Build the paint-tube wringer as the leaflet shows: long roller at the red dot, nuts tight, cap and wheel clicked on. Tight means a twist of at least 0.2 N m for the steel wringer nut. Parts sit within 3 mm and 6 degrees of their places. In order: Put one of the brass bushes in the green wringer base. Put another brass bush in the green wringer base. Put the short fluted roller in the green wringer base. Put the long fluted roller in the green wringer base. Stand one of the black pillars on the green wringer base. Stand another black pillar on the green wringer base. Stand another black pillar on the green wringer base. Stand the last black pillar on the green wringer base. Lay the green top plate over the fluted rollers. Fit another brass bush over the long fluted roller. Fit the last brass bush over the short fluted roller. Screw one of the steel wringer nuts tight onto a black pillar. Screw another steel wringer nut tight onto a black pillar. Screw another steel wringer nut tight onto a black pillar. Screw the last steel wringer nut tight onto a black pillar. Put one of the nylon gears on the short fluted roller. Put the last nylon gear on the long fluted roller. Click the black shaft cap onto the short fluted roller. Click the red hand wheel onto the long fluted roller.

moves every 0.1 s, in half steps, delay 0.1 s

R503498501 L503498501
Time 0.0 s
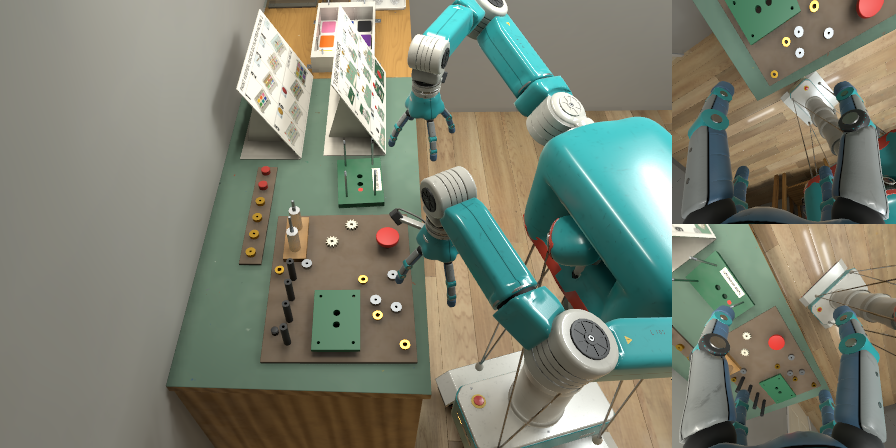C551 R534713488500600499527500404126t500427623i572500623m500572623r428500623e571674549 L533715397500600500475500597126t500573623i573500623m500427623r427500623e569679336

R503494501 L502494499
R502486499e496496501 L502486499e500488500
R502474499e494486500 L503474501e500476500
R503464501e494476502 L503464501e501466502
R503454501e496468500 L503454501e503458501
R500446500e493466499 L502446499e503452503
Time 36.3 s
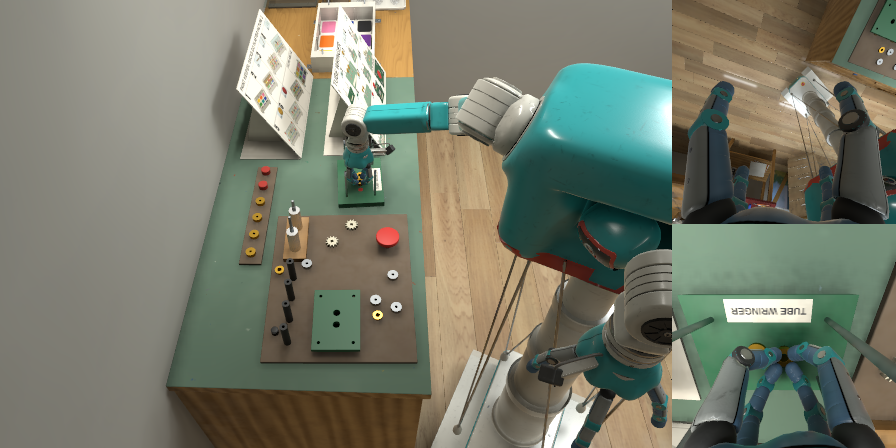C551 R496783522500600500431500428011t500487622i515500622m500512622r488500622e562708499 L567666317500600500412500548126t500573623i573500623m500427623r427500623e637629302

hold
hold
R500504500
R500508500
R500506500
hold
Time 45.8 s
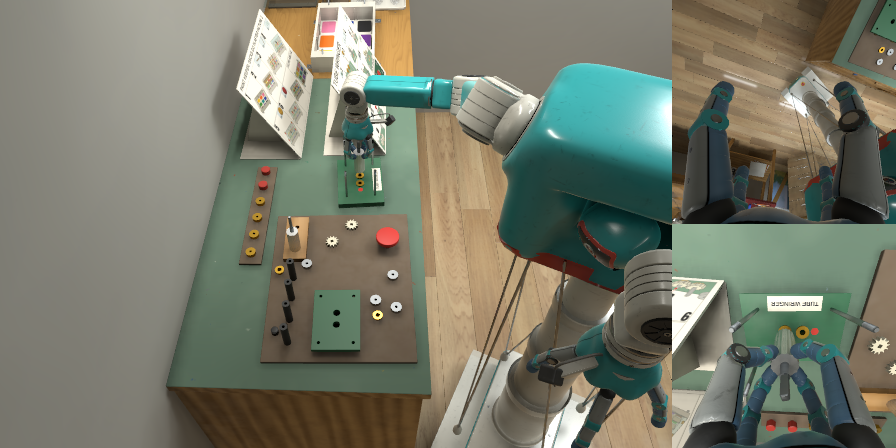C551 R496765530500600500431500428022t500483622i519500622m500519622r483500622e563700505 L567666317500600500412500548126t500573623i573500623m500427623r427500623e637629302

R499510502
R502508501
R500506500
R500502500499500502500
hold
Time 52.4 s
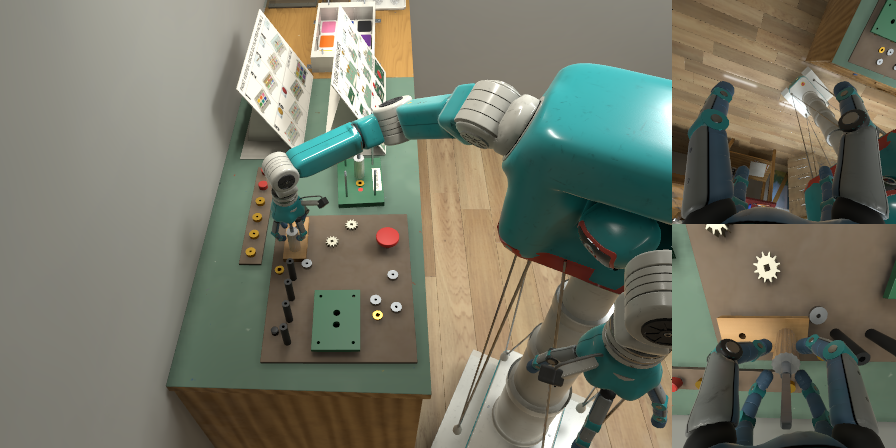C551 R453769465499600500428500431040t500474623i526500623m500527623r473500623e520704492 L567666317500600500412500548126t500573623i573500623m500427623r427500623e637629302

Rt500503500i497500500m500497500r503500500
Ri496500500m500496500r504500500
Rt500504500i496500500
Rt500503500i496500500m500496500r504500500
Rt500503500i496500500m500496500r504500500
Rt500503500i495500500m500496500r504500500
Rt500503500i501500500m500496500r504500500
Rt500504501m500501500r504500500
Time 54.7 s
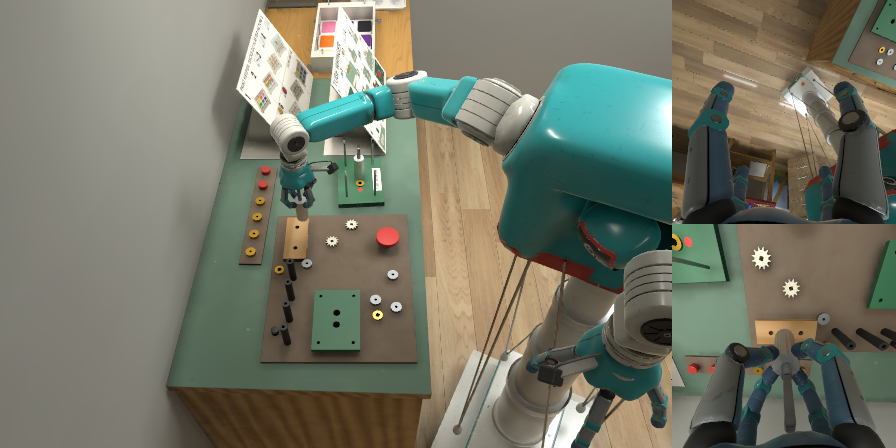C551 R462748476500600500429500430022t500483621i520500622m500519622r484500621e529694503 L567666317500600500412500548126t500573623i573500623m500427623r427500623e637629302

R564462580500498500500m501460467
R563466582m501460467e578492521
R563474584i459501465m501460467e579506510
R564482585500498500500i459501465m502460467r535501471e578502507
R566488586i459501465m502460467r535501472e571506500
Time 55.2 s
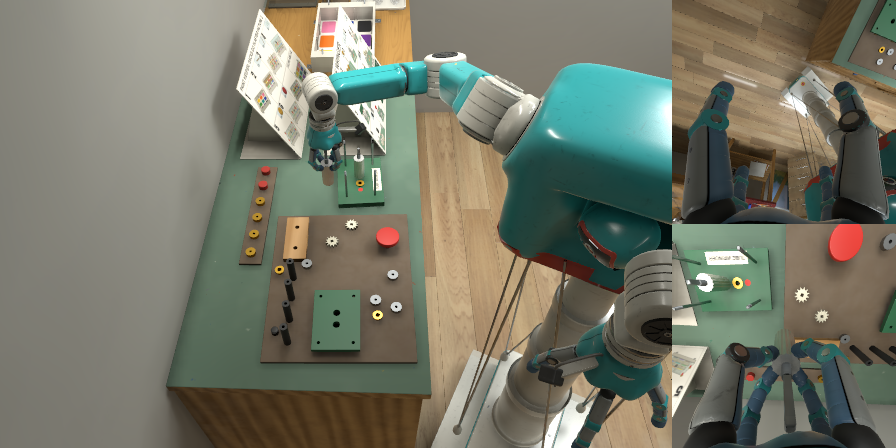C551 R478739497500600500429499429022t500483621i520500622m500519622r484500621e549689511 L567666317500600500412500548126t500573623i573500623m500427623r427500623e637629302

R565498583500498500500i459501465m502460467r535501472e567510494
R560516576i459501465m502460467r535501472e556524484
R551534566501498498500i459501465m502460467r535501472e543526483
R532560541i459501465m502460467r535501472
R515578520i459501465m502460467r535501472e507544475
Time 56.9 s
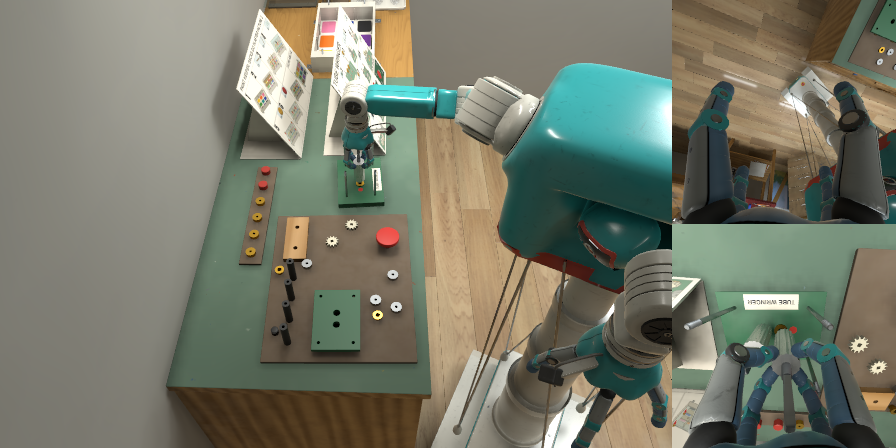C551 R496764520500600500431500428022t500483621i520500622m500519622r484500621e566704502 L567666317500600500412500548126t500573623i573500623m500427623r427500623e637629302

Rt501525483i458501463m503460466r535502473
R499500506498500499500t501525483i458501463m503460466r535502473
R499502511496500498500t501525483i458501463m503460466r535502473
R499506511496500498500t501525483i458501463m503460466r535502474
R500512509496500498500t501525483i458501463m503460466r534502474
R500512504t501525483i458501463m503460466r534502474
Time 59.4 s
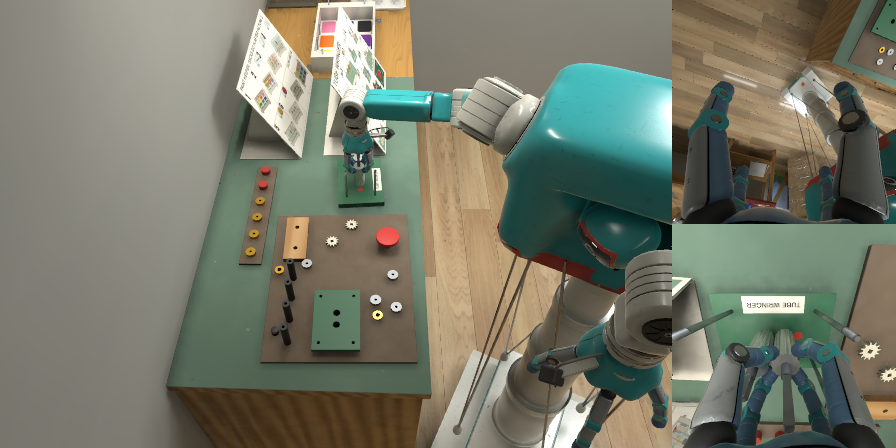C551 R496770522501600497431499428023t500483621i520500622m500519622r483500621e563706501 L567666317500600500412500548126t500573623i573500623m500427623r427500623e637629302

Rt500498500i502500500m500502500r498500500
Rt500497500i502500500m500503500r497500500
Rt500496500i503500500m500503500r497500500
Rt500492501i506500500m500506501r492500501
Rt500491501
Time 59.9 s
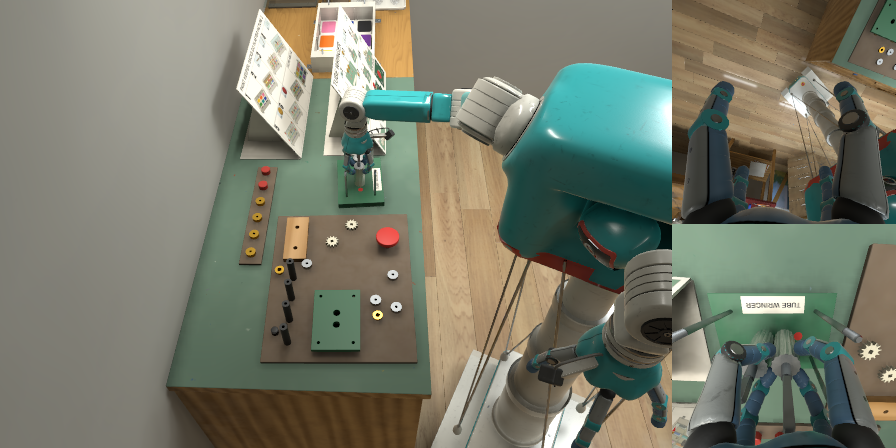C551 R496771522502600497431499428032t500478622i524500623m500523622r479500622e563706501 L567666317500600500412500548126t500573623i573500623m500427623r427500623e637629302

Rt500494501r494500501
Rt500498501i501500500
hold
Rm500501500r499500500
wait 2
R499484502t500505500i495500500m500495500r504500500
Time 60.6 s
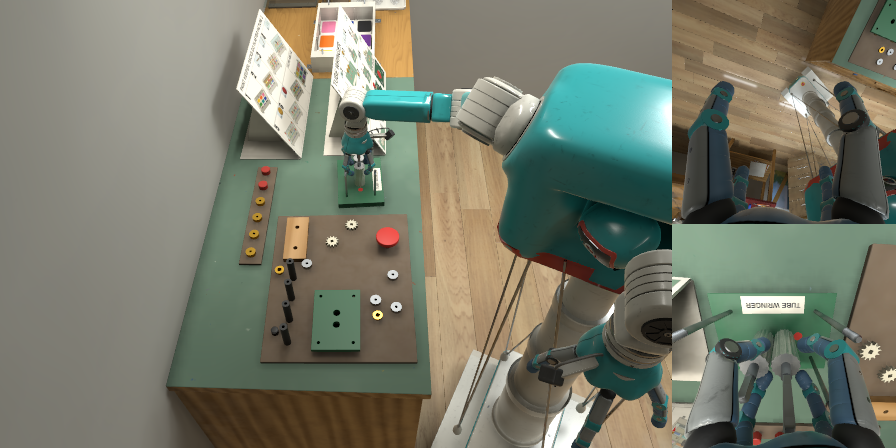C551 R496771522502600497431499428043t500471623i528500623m500528623r472500623e563706501 L567666317500600500412500548126t500573623i573500623m500427623r427500623e637629302

R499470502
R500450500t500505500i495500500m500495500
R501432498t500505500i495500500m500495500r504500500
R499416497t500504500i496500500m500496500r504500500
R494412493t500501500i499500500m500498500r501500500e503474517
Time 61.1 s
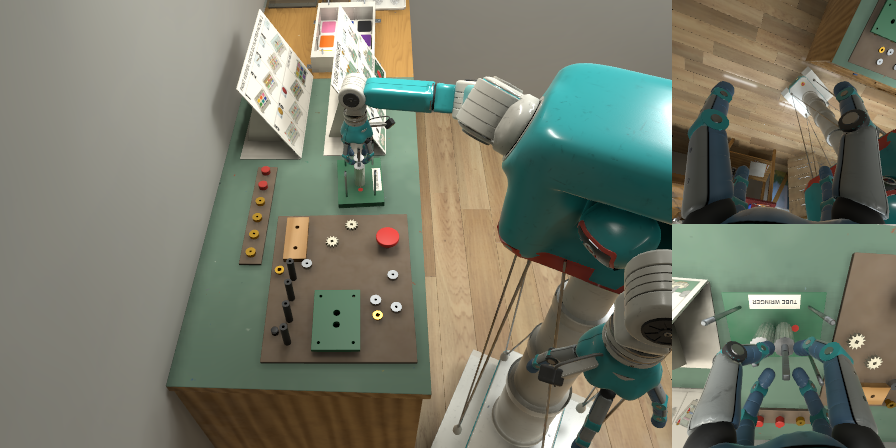C551 R496759522501600497431499428031t500478623i522500623m500522623r477500623e565702504 L567666317500600500412500548126t500573623i573500623m500427623r427500623e637629302

R483428470500500500500t500506497i491500496m500490496r508500497
R471450443t500501500i499500500m500499500r502500500
R458470423500500500500t500504499i495500499m500495498r505500499
R452482414t500506497i491500496m500491496r508500496
R451488411502500501500t500498501i502500501m500503501r499500501
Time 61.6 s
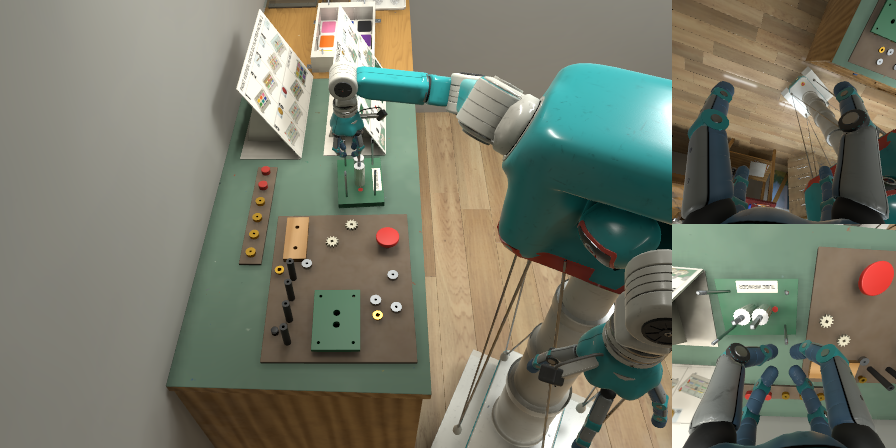C551 R490745512501600498431499428022t500482622i518500622m500517622r482500622e561699506 L567666317500600500412500548126t500573623i573500623m500427623r427500623e637629302

R450494408
R448498408e441508490
R449500406e435500492
R450504408e433492493
R450508408e428486493
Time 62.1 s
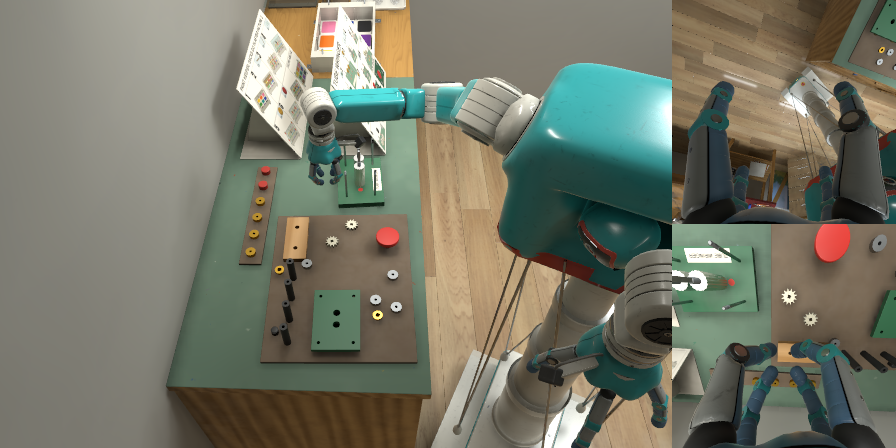C551 R475744484501600499431500428026t500480623i519500623m500519623r481500623e546702503 L567666317500600500412500548126t500573623i573500623m500427623r427500623e637629302

R452510409499500502500e427488486
R452514409501500503500e429500474
R451516411e424496469
R451520411e425500463
R454526415
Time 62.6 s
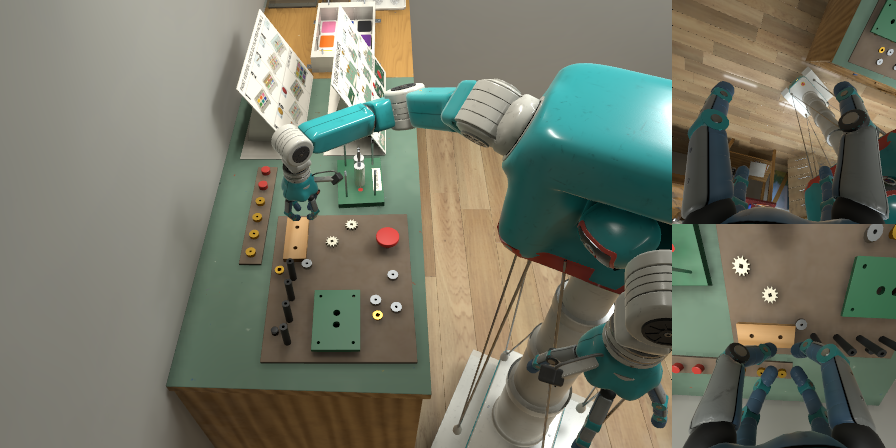C551 R462748460500600499431500428026t500480623i519500623m500520623r481500623e526700498 L567666317500600500412500548126t500573623i573500623m500427623r427500623e637629302

R457532423
R468536441
R480538462502500501500
R491532482
R498522495
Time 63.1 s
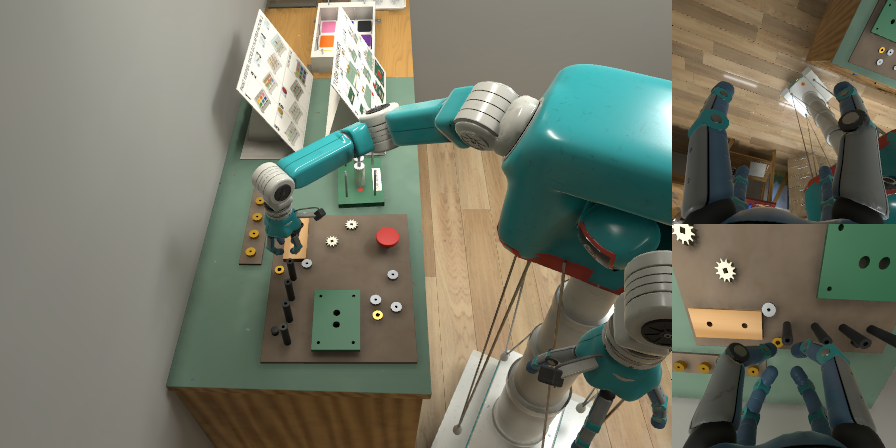C551 R453757444501600500431500428026t500480623i519500623m500520623r481500623e512704486 L567666317500600500412500548126t500573623i573500623m500427623r427500623e637629302

R502512501
R501502503499500502500
hold
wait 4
R502498501
hold
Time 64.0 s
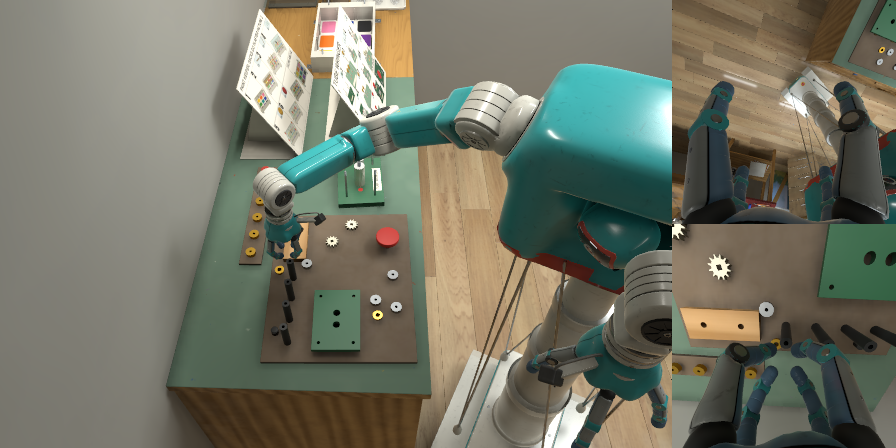C551 R453760443500600500431500428026t500480623i519500623m500520623r481500623e512706485 L567666317500600500412500548126t500573623i573500623m500427623r427500623e637629302

hold
hold
R502510501
R503522499
R501534498
R501542498
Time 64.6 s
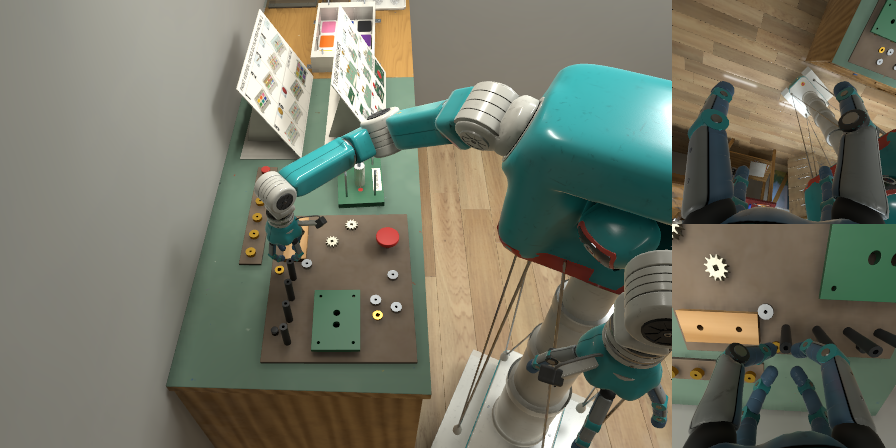C551 R453763443500600500431500428026t500480623i519500623m500520623r481500623e513706484 L567666317500600500412500548126t500573623i573500623m500427623r427500623e637629302

R502538501
R502528501
R499514502
R499508502
hold
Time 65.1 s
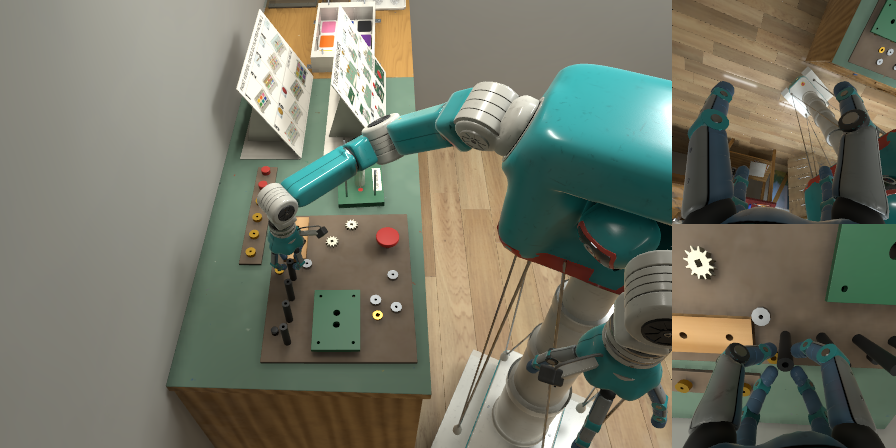C551 R453771443500600500431500428026t500480623i519500623m500520623r481500623e514709482 L567666317500600500412500548126t500573623i573500623m500427623r427500623e637629302

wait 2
Rt500505500i495500500m500495500r504500500
R502498501
Rt500506500i495500500m500495500r505500500
Rt500506500i495500500m500495500r505500500
Rt500505500i495500500m500495500r505500500
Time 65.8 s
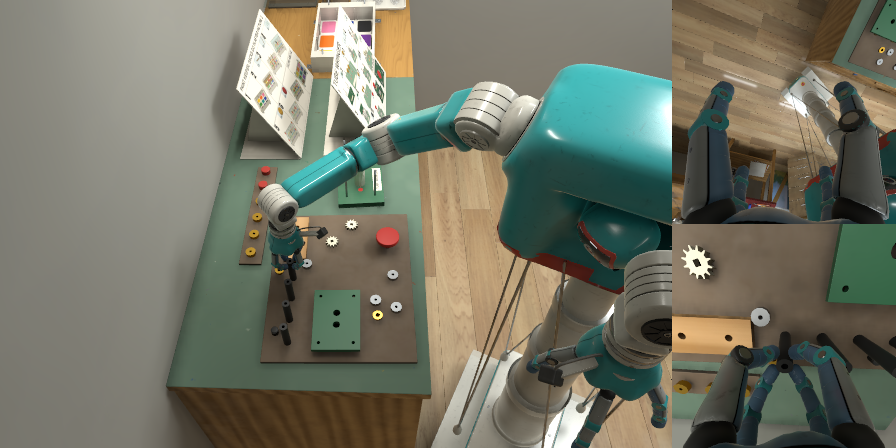C551 R453772443500600500431500428019t500484623i516500623m500516623r484500623e514710482 L567666317500600500412500548126t500573623i573500623m500427623r427500623e637629302

Rt500501500i498500500m500499500r501500500
Rt500504498i494500497m500493497r506500497
Rt500508495i489500494m500488493r511500494
Rt500510494i487500492m500485492r514500492
Rm500487493r513500493
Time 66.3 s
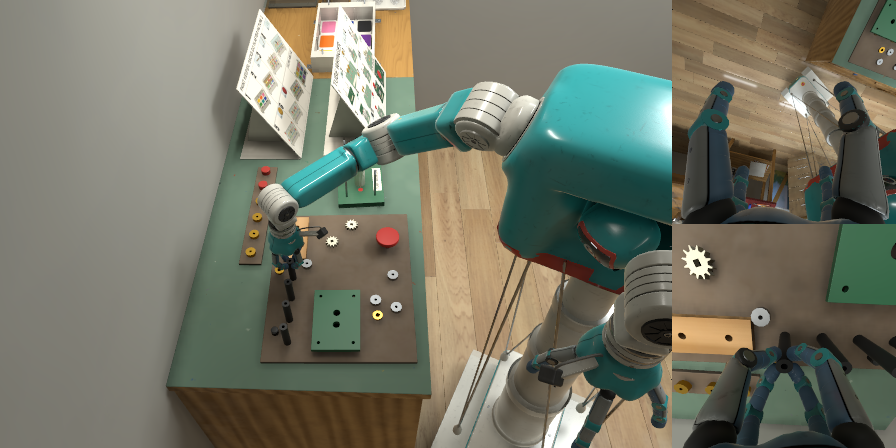C551 R453772443500600500431500428013t500487624i513500623m500514623r486500623e514710482 L567666317500600500412500548126t500573623i573500623m500427623r427500623e637629302

R500492500
R500486500i488500494
R500472500m500487493
R502454501
R508440510500498500500
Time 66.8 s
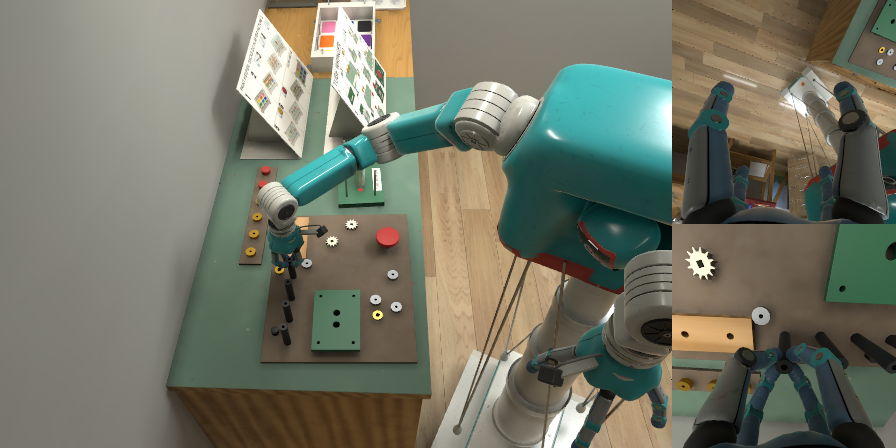C551 R453769443500600500431500428012t500488623i513500623m500513623r487500623e514709483 L567666317500600500412500548126t500573623i573500623m500427623r427500623e637629302

R521434527500496500500
R536434545500494500500
R548440562500492500500
R557448573499492497500
R561454577499492497500
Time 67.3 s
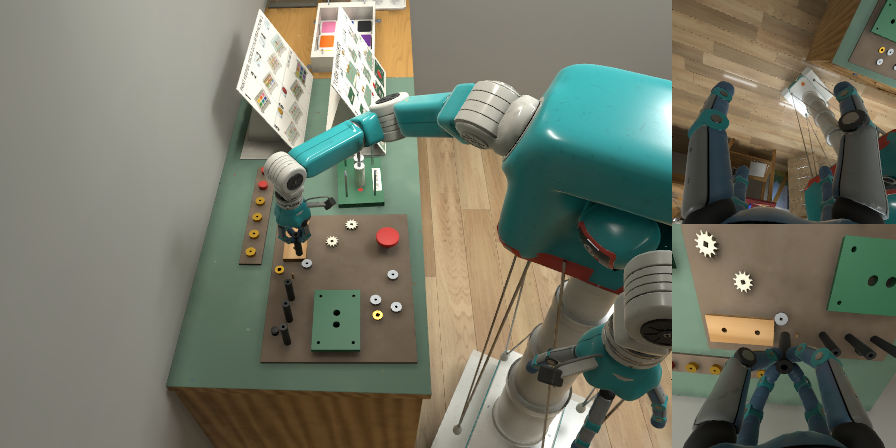C551 R460753452499600500434500425012t500488623i513500623m500513623r487500623e519701494 L567666317500600500412500548126t500573623i573500623m500427623r427500623e637629302

R565460579500492500500e579470554
R564462580500492500500e584470548
R564464580500492500500e584466543
R565468583501492498500e586464538
R567472584499492497500e592478525
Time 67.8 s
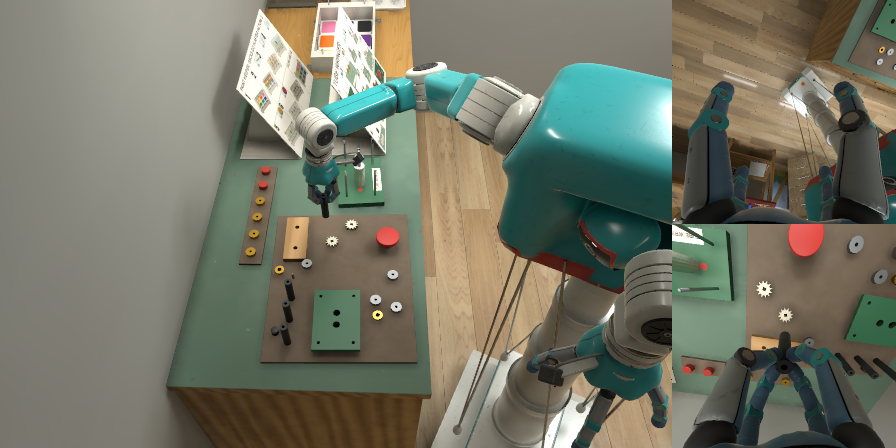C551 R475744471500600500439499421012t500488623i513500623m500513623r487500623e540692508 L567666317500600500412500548126t500573623i573500623m500427623r427500623e637629302

R567474584498492499500e595496509
R565476583500492500500e594510497
R567480584500492500500e589504493
R565488583501492498500e581506487
R565496583501490498500e574514479
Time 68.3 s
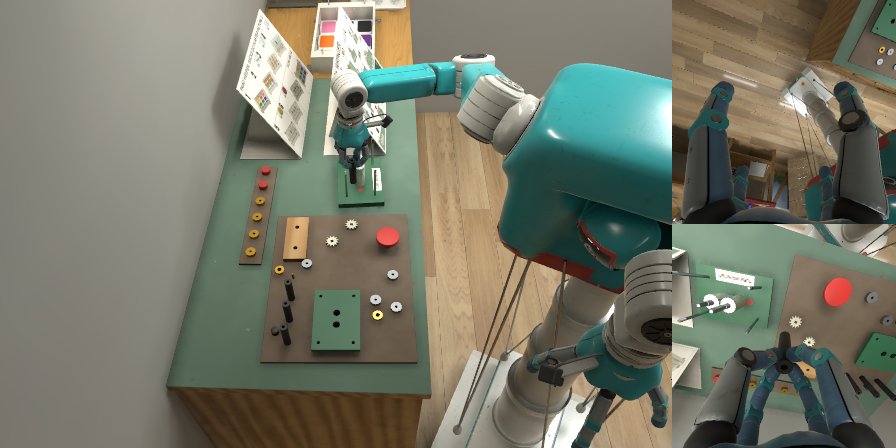C551 R493737493499600499445499416012t500488623i513500623m500513623r487500623e565690510 L567666317500600500412500548126t500573623i573500623m500427623r427500623e637629302

R556508570500492500500e559520477
R541520550500494500500e540514481
R522524528501496498500
R508524510
R501518503502498501500
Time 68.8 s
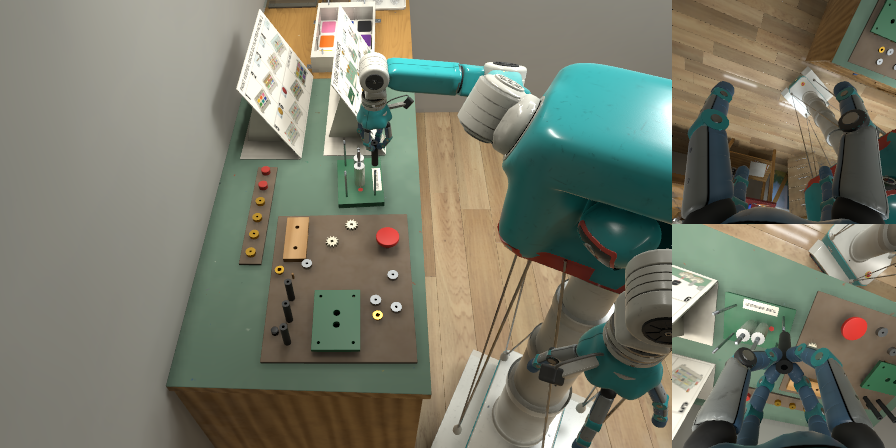C551 R507740511500600499452499412012t500488623i513500623m500513623r487500623e579693506 L567666317500600500412500548126t500573623i573500623m500427623r427500623e637629302

hold
R500498500500500500500
hold
hold
hold
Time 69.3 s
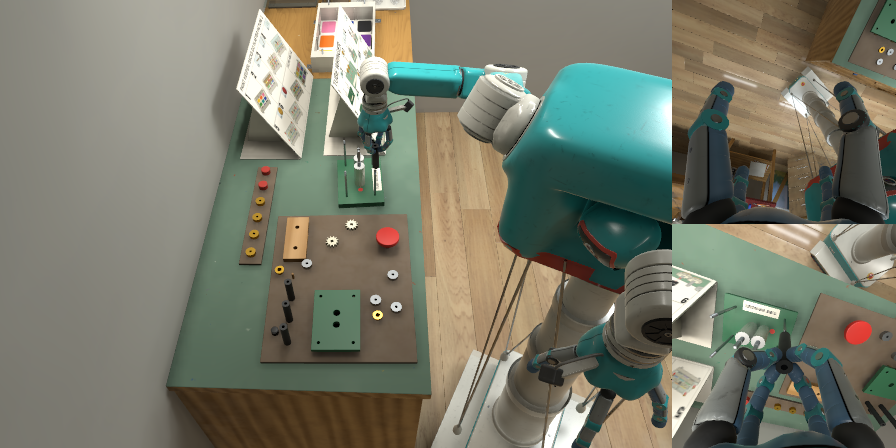C551 R507742511500600500452500412012t500488623i513500623m500513623r487500623e579694505 L567666317500600500412500548126t500573623i573500623m500427623r427500623e637629302

R498500499
R497504497
R497508497
R498512499
R500510500
R500508500
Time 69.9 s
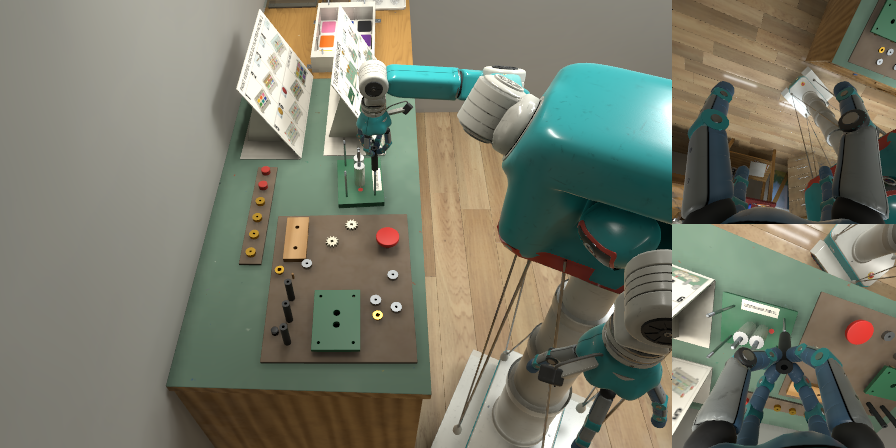C551 R507744511500600500452500412012t500488623i513500623m500513623r487500623e579695505 L567666317500600500412500548126t500573623i573500623m500427623r427500623e637629302

R500506500
R500504500
hold
hold
hold
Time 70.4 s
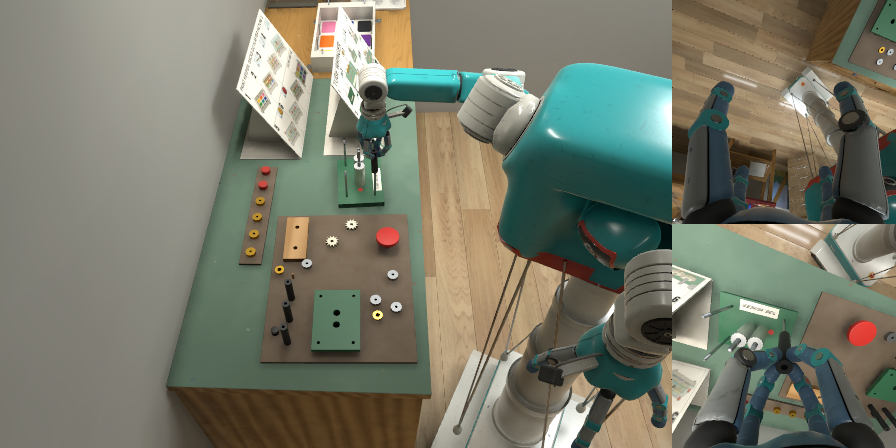C551 R507746511500600500452500412012t500488623i513500623m500513623r487500623e579696504 L567666317500600500412500548126t500573623i573500623m500427623r427500623e637629302

R502508501e502514492
R502518501e500526485
R500532500e498536477
R500546500e498534477
R503566499e499532478
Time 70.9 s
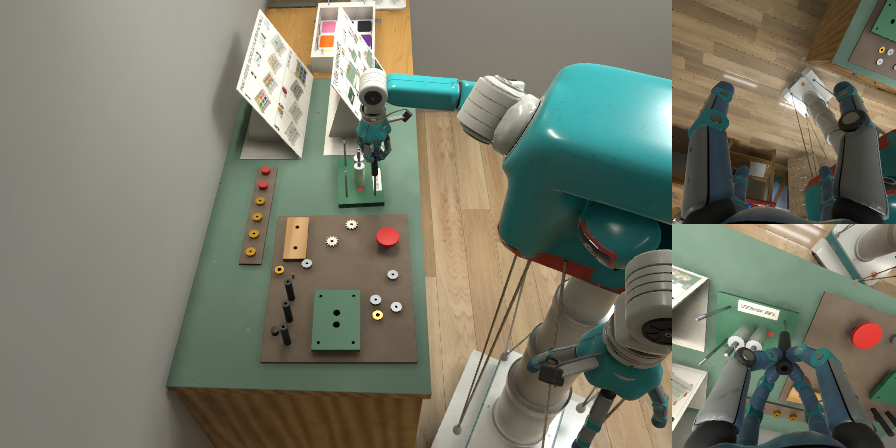C551 R507751511500600500452500412012t500488623i513500623m500513623r487500622e578700502 L567666317500600500412500548126t500573623i573500623m500427623r427500623e637629302

R500570500e498528479
R500562500e498524481
R501550498
R501534498
R501522498
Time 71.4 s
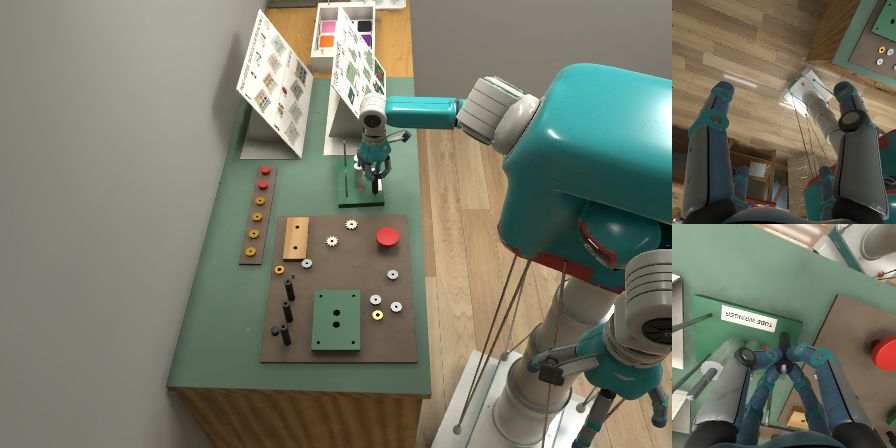C551 R507767511500600500452500412012t500488623i513500623m500513623r487500622e578707497 L567666317500600500412500548126t500573623i573500623m500427623r427500623e637629302

R501512498
R501506498
hold
hold
R498498499
hold
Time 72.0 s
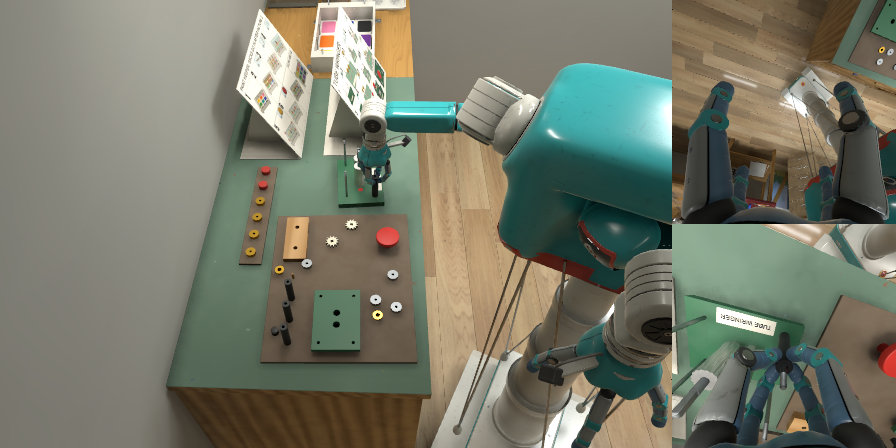C551 R507770511500600500452500412012t500488623i513500623m500513623r487500622e577708496 L567666317500600500412500548126t500573623i573500623m500427623r427500623e637629302

Rt500506497i491500496m500490495r509500496
Rt500502499i497500499m500497499r503500499
Rt500499500i501500500m500501500r499500500
Rt500498500i502500500m500502500r498500500
Rt500497500i503500500m500503500r497500500
Rt500496500i504500500m500505500r496500500
Rt500494500i505500500m500505500r495500500
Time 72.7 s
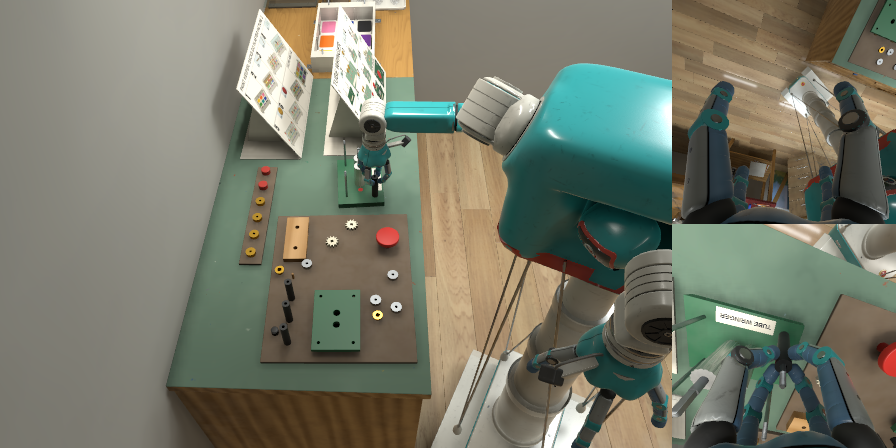C551 R507770510500600500452500412018t500484623i516500623m500515623r485500623e577708496 L567666317500600500412500548126t500573623i573500623m500427623r427500623e637629302

R502498501t500496500m500504500
Ri503500500m500503500r497500500
hold
hold
hold
R502486501t500501500i499500500m500499500
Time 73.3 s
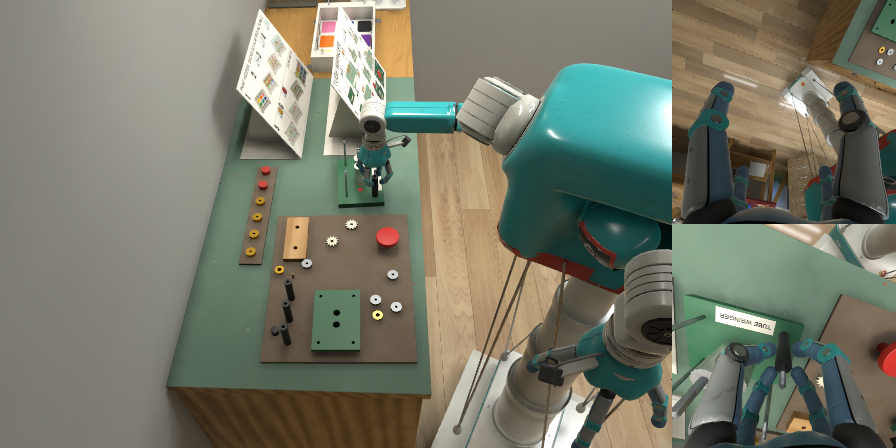C551 R507770510500600500452500412028t500480623i520500623m500521623r480500623e577708496 L567666317500600500412500548126t500573623i573500623m500427623r427500623e637629302

R500470500
R500448500
R498432499r501500500
R491426487
R480432471500502500500e484492510
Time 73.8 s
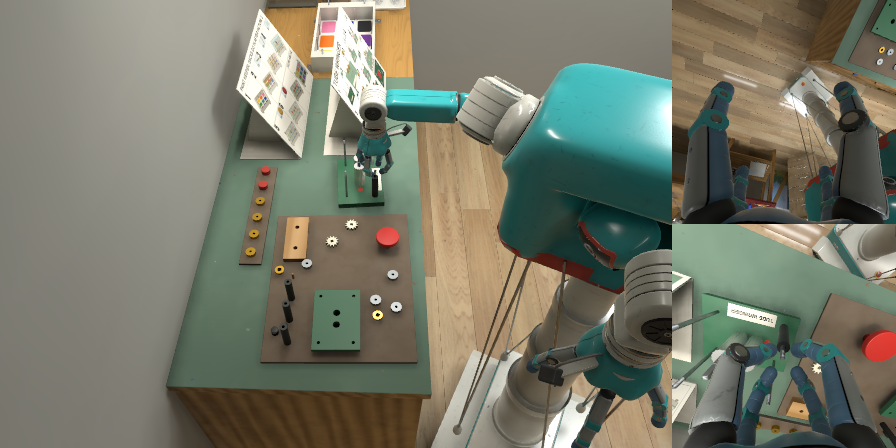C551 R507759510500600500452500412026t500480623i520500623m500520623r480500623e578705498 L567666317500600500412500548126t500573623i573500623m500427623r427500623e637629302

R464446448500504500500e467508505
R452462427500506500500
R445476415500506500500
R441482413500506500500
R441486413500504500500e423506504
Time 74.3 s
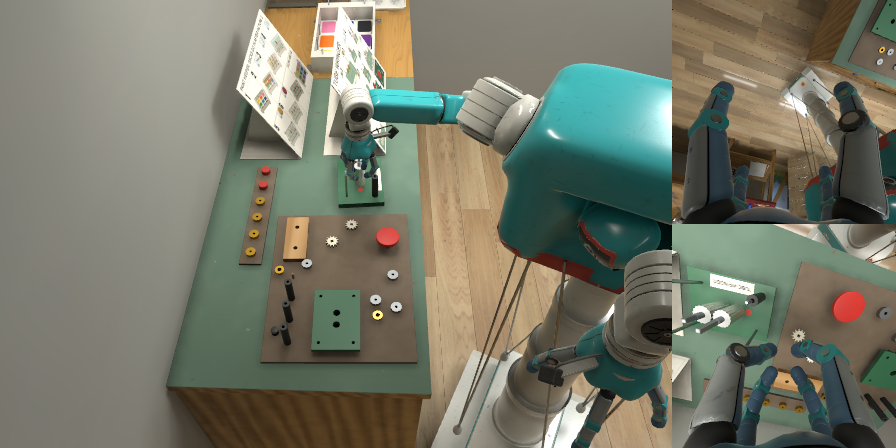C551 R496748493500600500448500414026t500481623i519500623m500520623r481500623e568706500 L567666317500600500412500548126t500573623i573500623m500427623r427500623e637629302

R440490411499504502500e419482518
R442494411499506502500e415474518
R443496410e406478507
R441500409498504499500e401474500
R442502411498506499500e401482485
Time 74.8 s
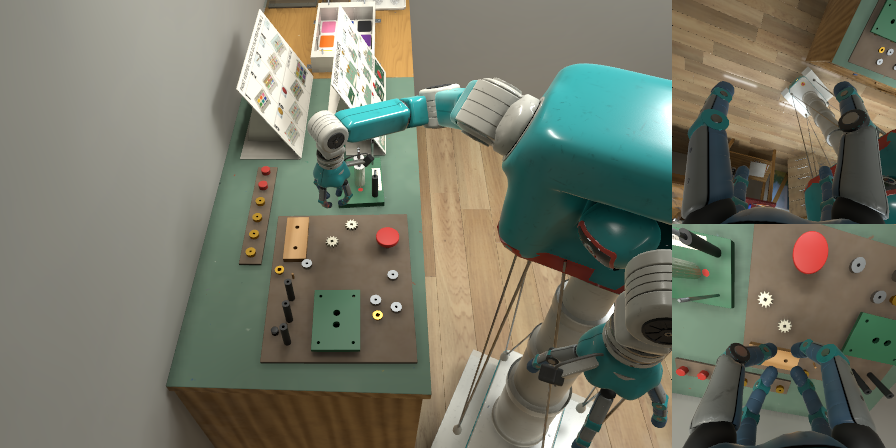C551 R481746471500600500445500416026t500481623i519500623m500520623r481500623e545704502 L567666317500600500412500548126t500573623i573500623m500427623r427500623e637629302

R442504411500506500500e404488473
R442508411499506502500e407492463
R443512414
R443514414499504502500
R445520415500506500500
